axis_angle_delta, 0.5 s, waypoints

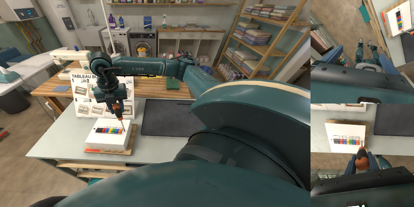R 436 -172 266, 0 1 -100, -54 -84 0, 32. L 341 161 463, 0 1 -100, 0 -100 -1, 109. Base. Head -45 44. Camera 87 -58 625, 51 -51 -70, -71 -71 0

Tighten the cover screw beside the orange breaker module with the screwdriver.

right position: 0.0 -0.6 0.0; rotation: 0.00 -0.01 1.00 65.7; gripper: 0.0
left position: 0.0 0.0 0.0; rotation: -0.72 0.60 0.36 0.2
